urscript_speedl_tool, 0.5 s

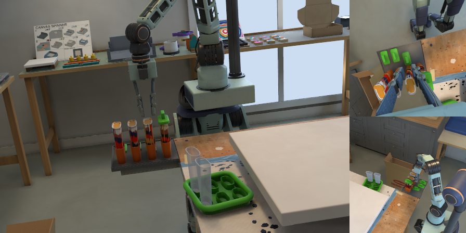R -146 474 1453, 0 100 0, 99 0 14, 26. Base. Camera 632, -3 33 94, 100 10 0

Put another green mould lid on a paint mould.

speedl(in_tool([0.007, -0.003, 0.161, 0.00, 0.00, 0.00]), a=5)
rq_move(206)
set_base([0.000, 0.000, 0.000])
